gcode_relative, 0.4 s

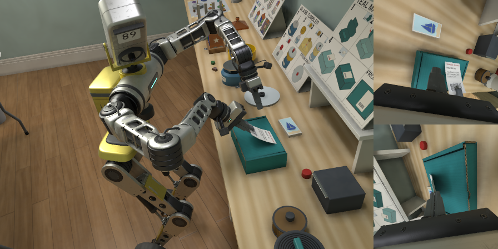R 473 -72 134, 68 25 -69, -65 -23 -72, 0. L 502 52 147, 31 -27 -91, 31 -87 37, 0. Base. Camera 548 -980 889, -26 75 -61, 97 22 -14

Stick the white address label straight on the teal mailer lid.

T1 G91 G1 X-10.5 Y-3.8 Z-29.4
T2 G91 G1 X37.1 Y-78.7 Z-22.4 A-0.4 B-0.4 C0.7 S0.4
